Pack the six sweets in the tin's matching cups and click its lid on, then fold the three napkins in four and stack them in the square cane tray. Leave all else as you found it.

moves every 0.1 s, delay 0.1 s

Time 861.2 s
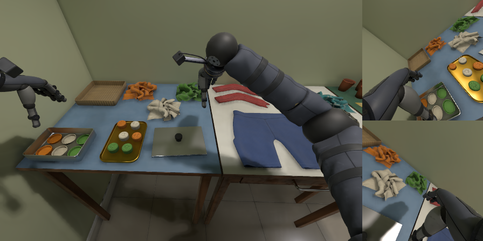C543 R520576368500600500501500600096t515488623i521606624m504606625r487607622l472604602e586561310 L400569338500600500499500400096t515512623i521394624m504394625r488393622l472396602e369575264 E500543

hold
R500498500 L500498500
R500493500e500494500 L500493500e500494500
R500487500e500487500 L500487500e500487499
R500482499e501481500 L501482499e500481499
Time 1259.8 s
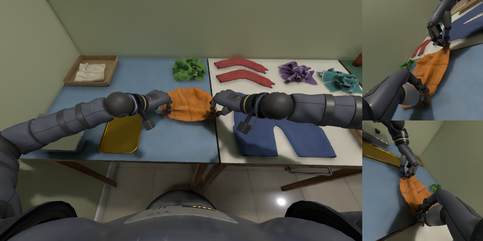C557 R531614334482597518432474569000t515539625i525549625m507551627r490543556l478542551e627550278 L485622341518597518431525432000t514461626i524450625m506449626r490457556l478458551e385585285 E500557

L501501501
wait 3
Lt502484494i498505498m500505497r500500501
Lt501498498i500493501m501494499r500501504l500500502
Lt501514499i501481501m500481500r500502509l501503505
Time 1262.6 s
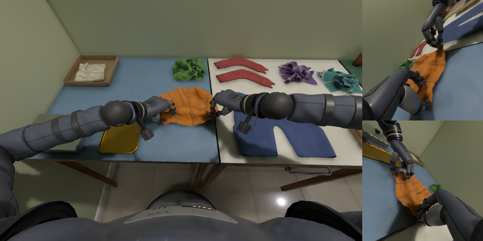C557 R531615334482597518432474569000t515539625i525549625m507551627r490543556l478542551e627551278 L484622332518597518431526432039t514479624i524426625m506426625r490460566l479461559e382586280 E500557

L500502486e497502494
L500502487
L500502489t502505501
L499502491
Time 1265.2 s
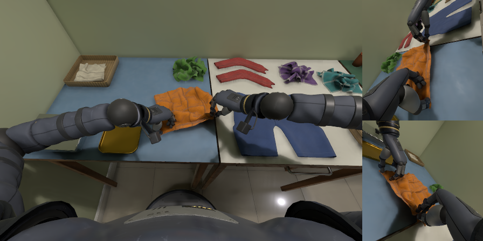C557 R531615334482597518432474569000t515539625i525549625m507551627r490543556l478542551e627551278 L483624322501600500429501429031t515474623i524428625m506430624r490460562l479461556e387585287 E500557

Lt500493499i499505500m500504500
Lt501485496i499509498m500508498r500499498l500499499
Lt501483495i499510498m500509498r500499498l500499498
Lt501486496i499508498m500508498r500500497
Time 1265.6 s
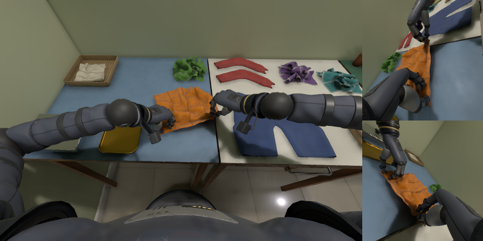C557 R531615334482597518432474569000t515539625i525549625m507551627r490543556l478542551e627551278 L483625322501600500429501429011t516462621i523436624m506437623r490459559l479460554e387585287 E500557

Li500506499m500506499r499499497l500499498
Lt500496499i500504499m500504499l500499498
Lt500497500i500504500m499504500
Lt500497500i500503500r500499499
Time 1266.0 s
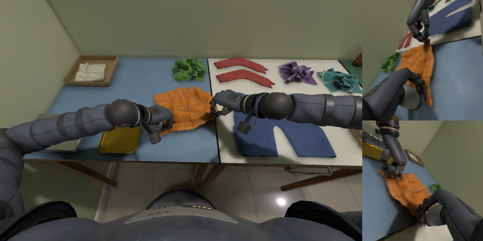C557 R531615334482597518432474569000t515539625i525549625m507551627r490543556l478542551e627550278 L483625322501600500429501429000t516455619i523442623m506443622r490458557l478458552e387585287 E500557

Lt500496500i500504500m500503500
Lt500495499i500505499m500504499l500500499
hold
L500499500t500503501i500499500m500498501r500500502l501501501
L500498499t499517504i501489502m500487503r500502506l501502506
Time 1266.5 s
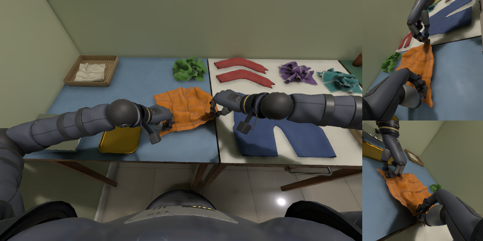C557 R531615334482597518432474569000t515539625i525549625m507551627r490543556l478542551e627550278 L483625322501600500429501429000t516454620i523444623m506446622r490457556l478459551e387585287 E500557

L501496499t499526504i501483502m501482503r500502505l501502505
L502494499t499524503i500484501m500483502r500502507
L503493498i500491500l500500502
L503493498m500496500r500500504l500500502
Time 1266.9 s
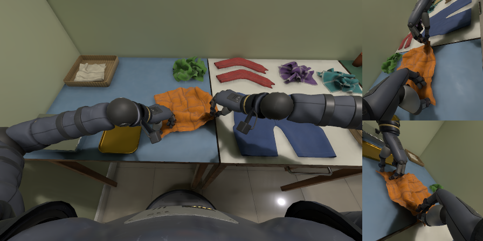C557 R531615334482597518432474569000t515539625i525549625m507551627r490543556l478542551e627551278 L484622321501600500429501429037t515479624i524427625m506427625r490460564l479461556e388585288 E500557

L503495497
L503498496r500500501l500500502
L503499497
hold
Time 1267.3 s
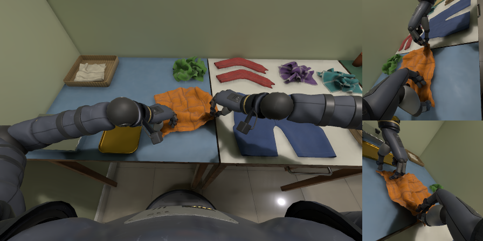C557 R531615334482597518432474569000t515539625i525549625m507551627r490543556l478542551e627551278 L485621320501600500429501429040t515481624i524426625m506426625r490460566l478461559e389585289 E500557

Ll501500501
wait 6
L500500500500499501500
L500500500500498501500
L499501500500495500500
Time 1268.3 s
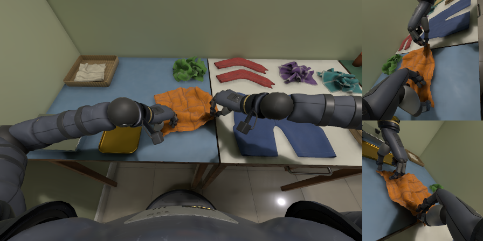C557 R531615334482597518432474569000t515539625i525549625m507551627r490543556l478542551e628551278 L485621320500600500430500429040t515481624i524426625m506426625r490460566l479461560e389585289 E500557

L499501501500493499500
L498501502500491500500
L498501502500490500500
L498502502500490500500e504503502
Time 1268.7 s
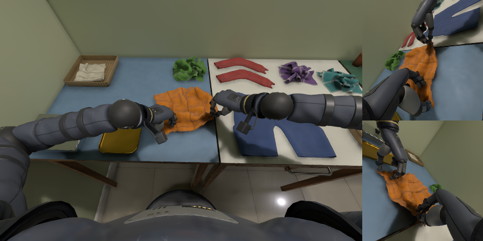C557 R531615334482597518432474569000t515539625i525549625m507551627r490543556l478542551e628551278 L484621321500600500439500421040t515481624i524426625m506426625r490460566l479461560e391587289 E500557

L498502502500490500500
L498503502500491500500
L499504501500493500500
L499505501500496500500
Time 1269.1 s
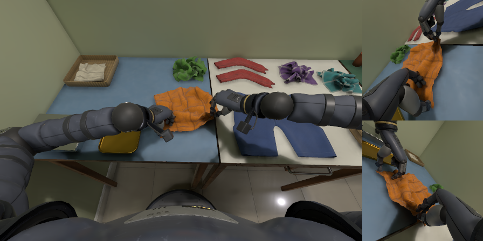C557 R531614334482597518432474569000t515539625i525549625m507551627r490543556l478542551e627550278 L484623322500600500451500413040t515481624i524426625m506426625r490460566l479461560e392589289 E500557

L500505501
L500504500
hold
L500502499
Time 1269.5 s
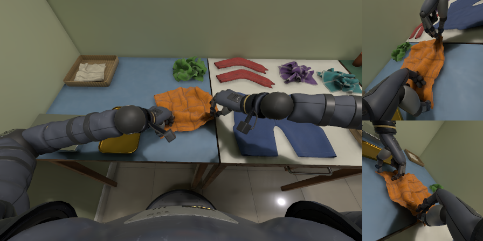C557 R531614334482597518432474569000t515539625i525549625m507551627r490543556l478542551e627550278 L484624322500600500453500412040t515481624i524426625m506426625r490460566l479461560e392590289 E500557

hold
hold
Lt500496500i500504500m500505500
hold
Li500504500
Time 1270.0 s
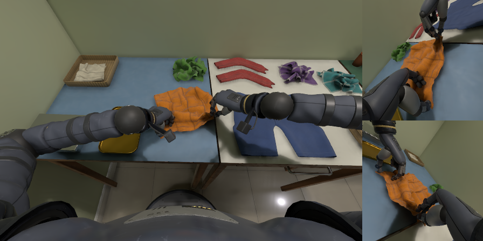C557 R531614334482597518432474569000t515539625i525549625m507551627r490543556l478542551e627550278 L484624322500600500453500412037t514480624i524428625m506428625r490460566l479461560e392590289 E500557

Lt501496500i500504500m500504500
Li500504500m500504500
Lt501496500i500504500m500504500
Lt501496500i500504500m500504500
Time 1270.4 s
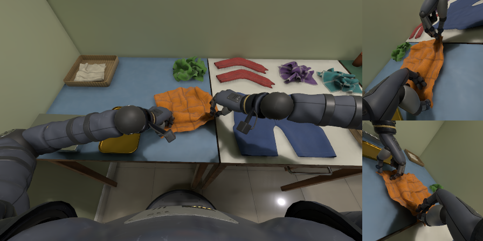C557 R531614334482597518432474569000t515539625i525549625m507551627r490543556l478542551e627550278 L484624322500600500453500412030t515478624i524433625m506433625r490460566l479461560e392590289 E500557

Lt500496500i500504500m500504500
Lt500495500i500504500m500504500
Li500504500m500505500
Lt501495500i500504500m500505500
